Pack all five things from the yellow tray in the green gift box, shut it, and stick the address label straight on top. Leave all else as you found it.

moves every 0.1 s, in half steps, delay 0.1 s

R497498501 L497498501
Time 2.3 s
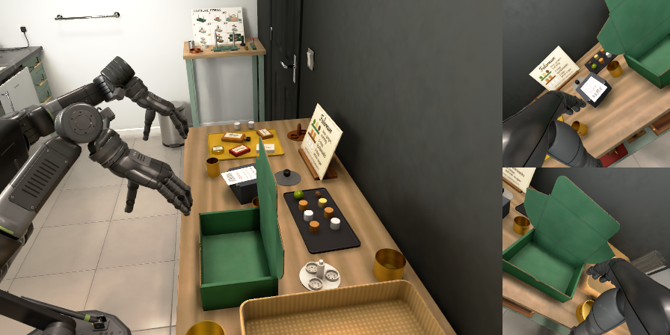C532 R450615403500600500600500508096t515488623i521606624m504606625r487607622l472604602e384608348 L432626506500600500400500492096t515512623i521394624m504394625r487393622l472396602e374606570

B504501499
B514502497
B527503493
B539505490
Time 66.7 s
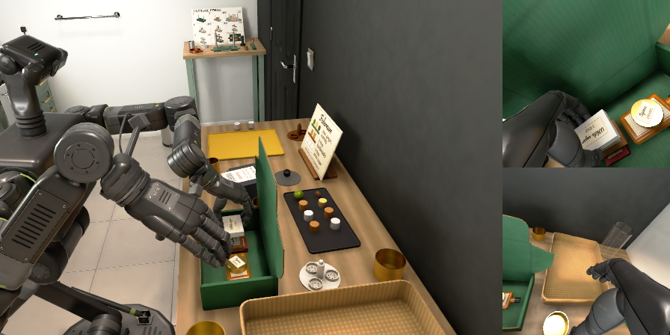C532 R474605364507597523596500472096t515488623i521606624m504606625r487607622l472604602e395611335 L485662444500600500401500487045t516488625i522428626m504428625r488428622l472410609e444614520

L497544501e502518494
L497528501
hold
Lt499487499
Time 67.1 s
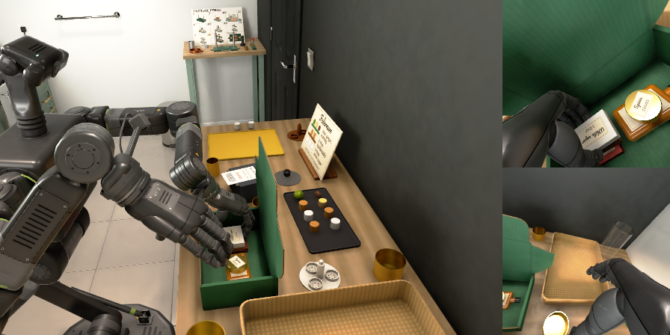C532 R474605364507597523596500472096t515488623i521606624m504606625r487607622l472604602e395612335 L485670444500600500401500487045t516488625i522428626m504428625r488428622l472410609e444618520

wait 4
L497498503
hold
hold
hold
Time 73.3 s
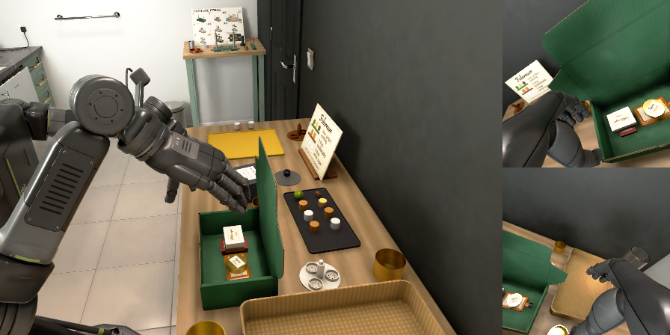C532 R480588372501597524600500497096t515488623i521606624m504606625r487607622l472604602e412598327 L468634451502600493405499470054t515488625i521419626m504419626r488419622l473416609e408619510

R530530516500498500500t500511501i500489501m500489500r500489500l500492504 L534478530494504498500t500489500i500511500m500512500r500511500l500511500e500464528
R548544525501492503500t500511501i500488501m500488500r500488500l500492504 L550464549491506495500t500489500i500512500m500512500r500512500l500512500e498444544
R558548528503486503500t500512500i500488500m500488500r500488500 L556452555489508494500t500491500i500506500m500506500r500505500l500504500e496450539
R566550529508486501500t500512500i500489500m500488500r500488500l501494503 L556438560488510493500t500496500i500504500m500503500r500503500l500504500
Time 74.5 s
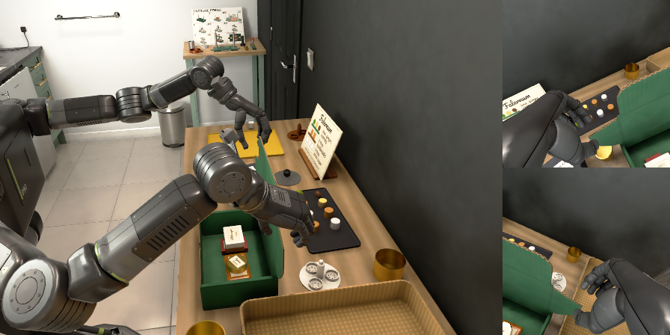C532 R512618385496595530599500512031t515524624i521570626m504570625r488571622l472572609e425608341 L500619475504596471401500486026t515474624i521432626m504432626r488432622l472429609e408605518

Rt501509498i500494499m500496499r500498500 L501504503
Rt500502500i500499500m500499500 L496498500499500497500
R496496500t500507499i500496499m500498500 L497498503
Rt499497501i500502500m500501500
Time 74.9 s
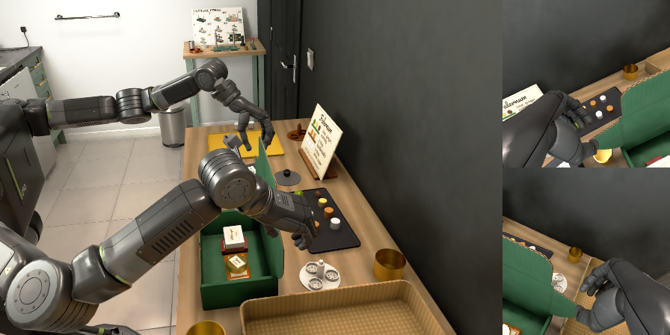C532 R513620386496595531599500513023t516528624i521566625m504567625r488568622l472571609e425609342 L501620475504595470401500487026t515474624i521432626m504432626r488432622l472429609e408605517

hold
Rm500501500 Le505514482
Le507528471
Le507532464
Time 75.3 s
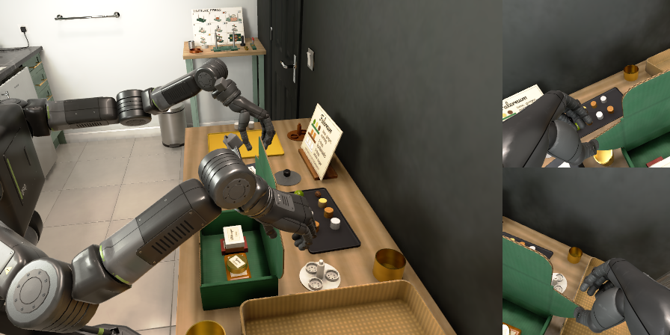C532 R513620386496595531599500513026t515526625i521567625m504568625r488568622l472571609e425609342 L501620476504595469401501487026t515474624i521432626m504432626r488432622l472429609e408606517

Le506526466
Le506524462
Le506524457
Le506518457
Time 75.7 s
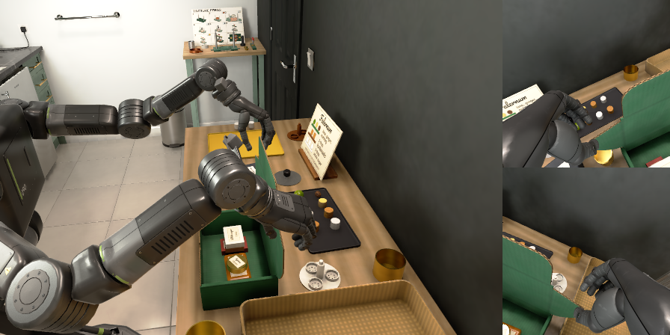C532 R513620386496595531599500513027t515526625i521567625m504568625r488568622l472571609e425609342 L501620476504595469401500487026t515474624i521432626m504432626r488432622l472429609e409613510

Le503516458
Le503512458
hold
hold
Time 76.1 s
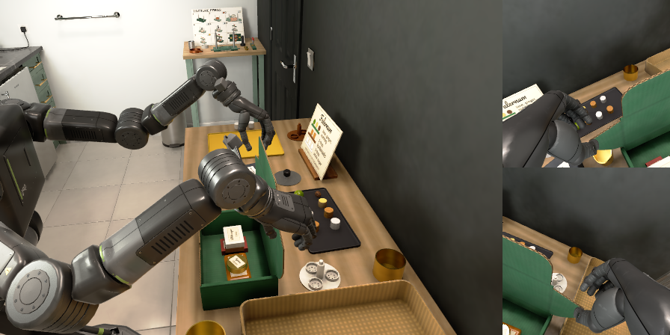C532 R513620386496595531599500513027t515526625i521567625m504568625r488568622l472571609e425609342 L501620476504595469401500487026t515474624i521432626m504432626r488432622l472429609e410617502

hold
hold
Re498486495
Re495474490
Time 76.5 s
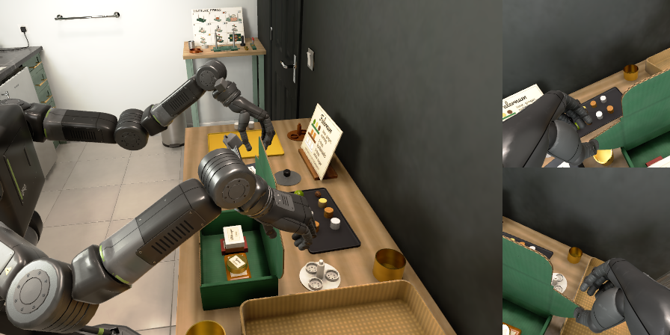C532 R513620386496595531599500513027t515526625i521567625m504568625r488568622l472571609e425609342 L501620476504595469401500487026t515474624i521432626m504432626r488432622l472429609e410617501

Re492468486
Re493468489
Re492464488
Re493466491
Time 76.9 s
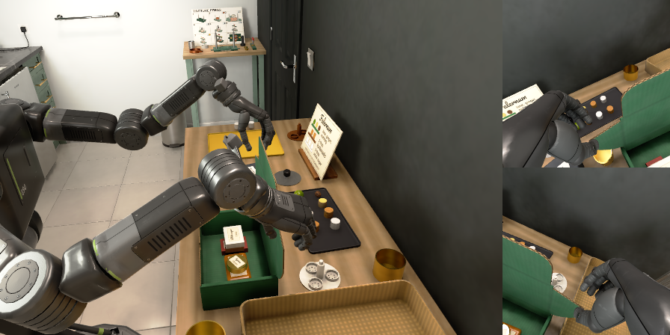C532 R513620386496595531599500513027t515526625i521567625m504568625r488568622l472571609e424604339 L501620476504595469401500487026t515474624i521432626m504432626r488432622l472429609e410617501

Re493466491
Re494468493
Re493466497 Le501494498
Re493468497
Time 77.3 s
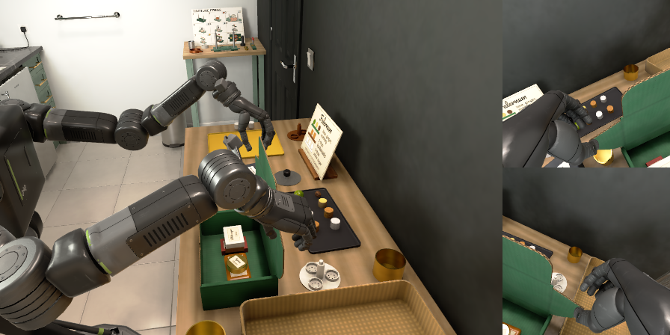C532 R513620386496595531599500513027t515526625i521567625m504568625r488568622l472571609e422597337 L501620476504595469401500487026t515474624i521432626m504432626r488432622l472429609e410617501

Re497474501
hold
hold
hold
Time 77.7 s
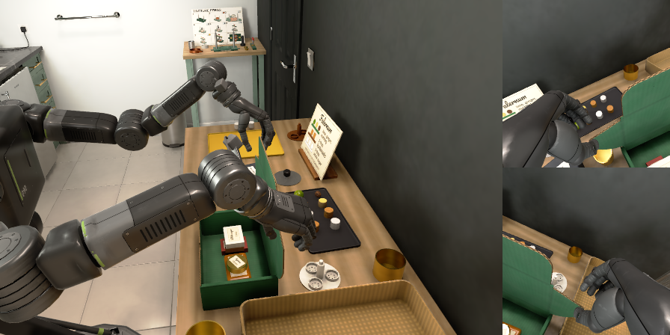C532 R513620386496595531599500513027t515526625i521567625m504568625r488568622l472571609e420592336 L501620476504595469401500487026t515474624i521432626m504432626r488432622l472429609e410617501

hold
hold
R495512507t500504500i500498500m500497500r500496500l500496500 L498520495t500496500i500504500m500504500r500503500l500503500
R496526511t500506500i500496500m500495500r500495500l500495500 L498542489t500495500i500506500m500506500r500505500l500505500e496522505
R495538513i500496500r500495500l500495500 L499554485t500495500i500506500m500506500r500505500l500505500e494526511
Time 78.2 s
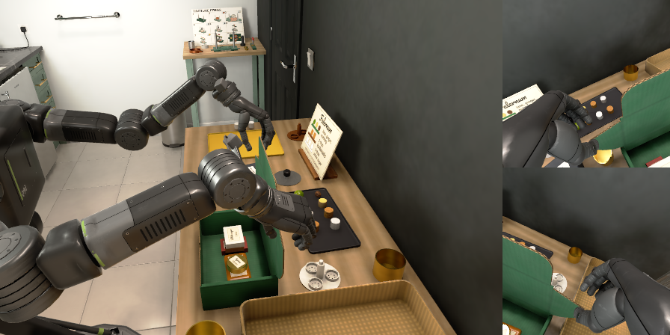C532 R513621386496595531599500513026t515526625i521567625m504568625r488567622l472570609e420592336 L501621475504595469401501487025t515473624i521433626m504433626r488432622l472430609e410618501

R497538514t500505500i500496500m500495500r500495500l500494500 L499546487t500495500i500506500m500506500r500505500l500505500e495520513
R495534513t500505500i500496500m500495500r500495500l500494500 L497530490t500496500i500506500m500506500r500505500l500505500e498512506
R496528511t500505500i500496500m500495500r500495500l500494500 Lt500496500i500506500m500506500r500505500l500505500
R495514509t500505500i500495500m500495500r500494500l500494500 Lt500496500i500506500m500506500r500505500l500506500
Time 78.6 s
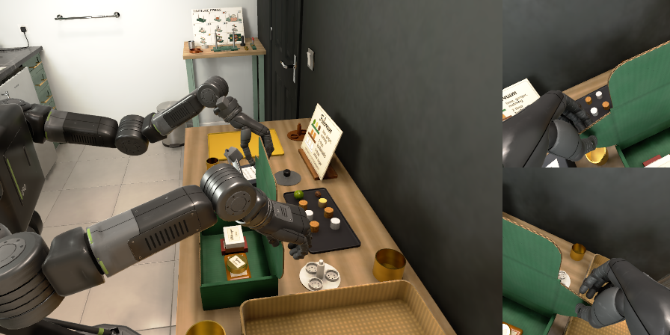C532 R513629389496595531599500513013t515533625i521562625m504561625r488561622l472562610e420594336 L502631472504595470401500487011t515467625i521441626m504441626r488439622l472437609e408623503

Rt500505500i500495500m500495500r500494500l500494500 Lt499495500i500506500m500506500r500505500l500506500
R497498501t500505500i500495500m500495500r500494500l500494500 Lt499495500i500506500m500505500r500505500l500506500
R497498501t500501500i500495500m500495500 Lt500495500m500504499r500505500l501505500
Ri500495500m500496500r500499499 Lt501495498i500504498m500502498r500508500l501507500
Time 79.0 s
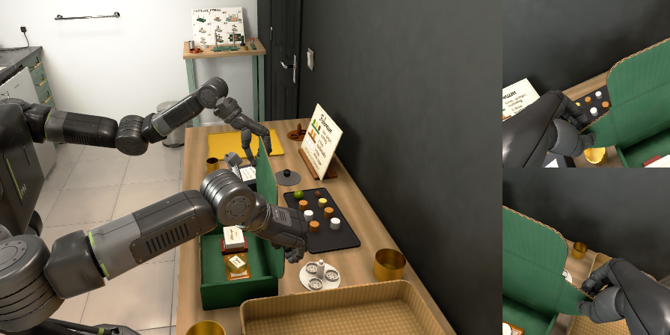C532 R512631390496595531599500513002t515538625i521556625m504555625r487554622l472555610e420595336 L502631472504595469401500487001t515463625i521447626m504447626r488445622l472444609e408623503

Rt500506498i500499499m500499499r500498499l501497500 Lt501487495i499507497m500504497
Rt501515495i500496498m500499499 Lt502480491i499509496m500505497
Rt502522492i499494497m500497498r500498499 Lt502478491i499508496r501503498
Rt502523491i499491496m500495497r501497499 Lt502477491i499510496m500504499r501504498
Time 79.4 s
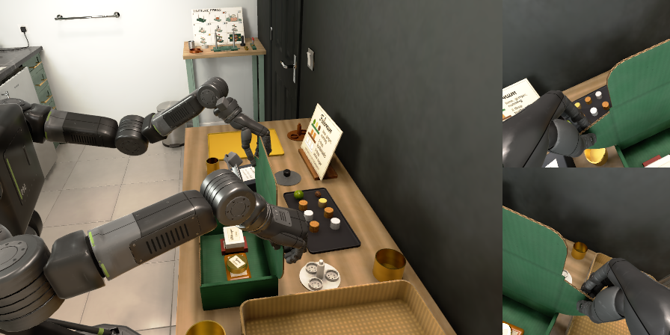C532 R513631390496595531599500513000t515539625i521553625m504553625r487553622l473551610e420595336 L502631472504595469401500487000t515463625i521450625m504449625r487451623l473451609e408623503

Rr501496498
R497496501500502500500t502521492 Lt502478492i500510496r500502499
hold
hold
